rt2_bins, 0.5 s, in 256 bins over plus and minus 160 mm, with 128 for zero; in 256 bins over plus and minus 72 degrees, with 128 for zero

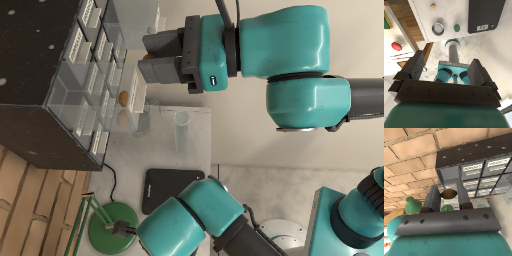R 685 18 687, 92 34 -20, 34 -94 -3, 36. L 581 209 353, 0 0 -100, 0 -100 0, 94. Camera 536 239 975, 17 -43 -89, -92 -38 1

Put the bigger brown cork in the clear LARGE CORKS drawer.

0 144 137 138 128 127 128 185 128 128 128 128 128 128 0
